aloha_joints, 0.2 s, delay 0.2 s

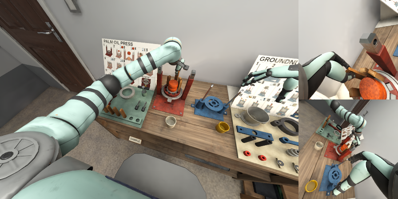R joints 56 81 -25 111 132 -87 9, 466 -255 293, -1 0 -100, 50 87 0, 81, tips 13 -10 103, 18 89 104, 3 90 105. L joints 74 26 -43 79 67 -92 63, 634 25 180, 2 0 -100, -95 31 -2, 2, tips 13 -29 104, 13 -48 105, 6 -38 53. Torso joints 216. Base. Head 18 46. Camera 151 23 568, 54 22 -82, 30 -95 -5
[1.283, 0.452, -0.743, 1.373, 1.178, -1.610, 1.102, 0.02, 0.013, -0.029, 0.104, 0.013, -0.048, 0.105, 0.006, -0.038, 0.053, 0.985, 1.421, -0.432, 1.943, 2.302, -1.518, 0.160, 1.00, 0.013, -0.010, 0.103, 0.018, 0.089, 0.104, 0.003, 0.090, 0.105, 0.216, 0.000, 0.000, 0.000, 0.313, 0.802]

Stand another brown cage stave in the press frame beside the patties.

[1.286, 0.444, -0.750, 1.370, 1.170, -1.626, 1.129, 0.00, 0.014, -0.038, 0.101, 0.015, -0.039, 0.102, 0.006, -0.038, 0.053, 0.984, 1.421, -0.432, 1.943, 2.302, -1.517, 0.159, 1.00, 0.013, -0.010, 0.103, 0.018, 0.089, 0.104, 0.003, 0.090, 0.105, 0.216, 0.000, 0.000, 0.000, 0.311, 0.802]
